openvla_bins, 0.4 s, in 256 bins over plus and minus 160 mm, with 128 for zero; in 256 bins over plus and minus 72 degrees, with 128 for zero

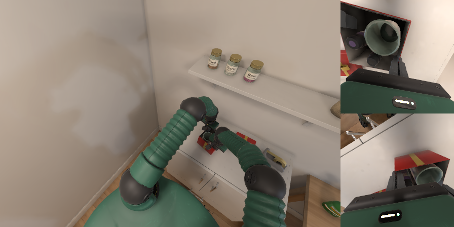R 305 229 887, 17 49 85, -67 -58 47, 2. L 279 115 980, 17 49 85, -67 -58 47, 2. Base. Head 49 51. Camera 1763, 0 -62 -78

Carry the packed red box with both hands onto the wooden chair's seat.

143 137 92 128 128 128 0 143 137 92 128 128 128 0 128 128 128 128 128
